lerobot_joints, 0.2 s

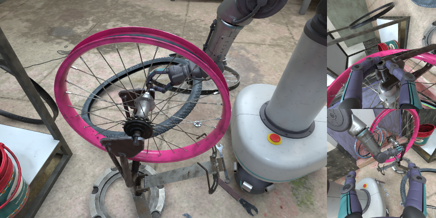R joints 133 53 25 125 23 -21 -15, 301 -89 674, 18 87 -47, 93 -31 -22, 83, tips 0 -50 96, 8 49 97, -8 49 97. L joints 82 -9 10 70 23 62 -38, 471 123 472, 92 17 -36, -39 30 -87, 9, tips 0 12 96, 8 -6 95, -8 -11 97. Torso joints 18. Camera 360 595 877, 11 -68 -73, -99 -15 -1
{"right_j1.pos": 132.6, "right_j2.pos": 53.4, "right_j3.pos": 24.6, "right_j4.pos": 124.9, "right_j5.pos": 22.6, "right_j6.pos": -21.2, "right_j7.pos": -15.3, "right_grip.pos": 100, "right_thumb_x.pos": 0.0, "right_thumb_y.pos": -49.8, "right_thumb_z.pos": 96.1, "right_index_x.pos": 7.6, "right_index_y.pos": 49.0, "right_index_z.pos": 96.9, "right_middle_x.pos": -7.6, "right_middle_y.pos": 49.0, "right_middle_z.pos": 96.9, "left_j1.pos": 81.9, "left_j2.pos": -8.8, "left_j3.pos": 10.1, "left_j4.pos": 70.3, "left_j5.pos": 23.3, "left_j6.pos": 62.2, "left_j7.pos": -37.7, "left_grip.pos": 11, "left_thumb_x.pos": 0.0, "left_thumb_y.pos": 11.7, "left_thumb_z.pos": 95.8, "left_index_x.pos": 7.6, "left_index_y.pos": -6.2, "left_index_z.pos": 95.1, "left_middle_x.pos": -7.6, "left_middle_y.pos": -11.2, "left_middle_z.pos": 96.5, "t1.pos": 17.6}

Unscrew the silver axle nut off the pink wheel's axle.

{"right_j1.pos": 132.6, "right_j2.pos": 53.4, "right_j3.pos": 24.5, "right_j4.pos": 124.9, "right_j5.pos": 22.6, "right_j6.pos": -21.2, "right_j7.pos": -15.3, "right_grip.pos": 100, "right_thumb_x.pos": 0.0, "right_thumb_y.pos": -49.8, "right_thumb_z.pos": 96.1, "right_index_x.pos": 7.6, "right_index_y.pos": 49.0, "right_index_z.pos": 96.9, "right_middle_x.pos": -7.6, "right_middle_y.pos": 49.0, "right_middle_z.pos": 96.9, "left_j1.pos": 69.7, "left_j2.pos": -10.1, "left_j3.pos": 6.4, "left_j4.pos": 56.4, "left_j5.pos": 17.8, "left_j6.pos": 74.7, "left_j7.pos": -32.3, "left_grip.pos": 0, "left_thumb_x.pos": 0.0, "left_thumb_y.pos": 6.1, "left_thumb_z.pos": 94.2, "left_index_x.pos": 7.6, "left_index_y.pos": -6.2, "left_index_z.pos": 95.6, "left_middle_x.pos": -7.6, "left_middle_y.pos": -6.5, "left_middle_z.pos": 94.9, "t1.pos": 17.6}
